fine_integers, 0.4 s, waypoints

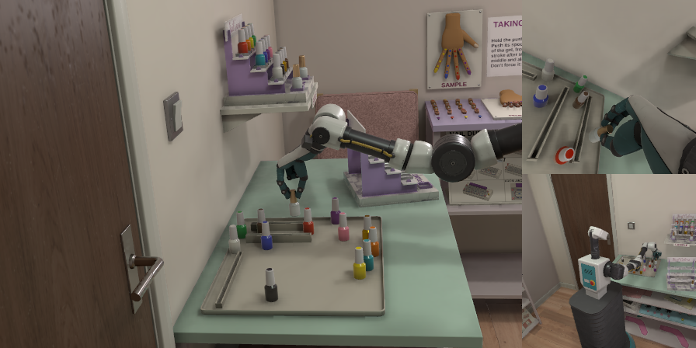R 760 -193 96, 1 0 -100, 99 -13 1, 10, tips 15 33 124, 24 59 125, 6 58 125, -10 40 59, -21 40 53. Base. Camera 250 1356 691, 34 -89 -31, -94 -33 -8
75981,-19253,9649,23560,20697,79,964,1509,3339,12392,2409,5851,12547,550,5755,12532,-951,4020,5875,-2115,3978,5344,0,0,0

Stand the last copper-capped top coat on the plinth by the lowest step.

70657,-22194,14649,24637,18437,721,0,1602,4471,12038,2274,5210,12341,540,5164,12299,-958,4098,5713,-2131,4131,5074,18,-79,-2
